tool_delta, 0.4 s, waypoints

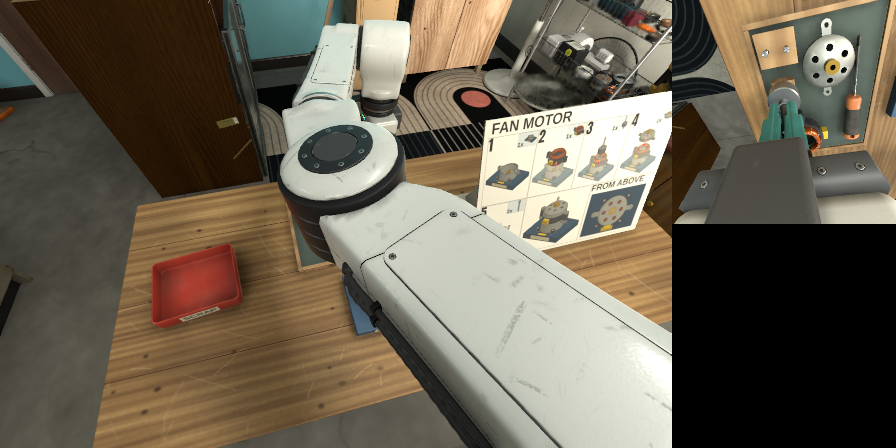R 77 448 481, 0 100 0, 24 0 -97, 8. Base. Head -12 56. Camera 576, 0 83 56, 100 0 0

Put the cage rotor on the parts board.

R490500504500500499492 B500500500 E500500
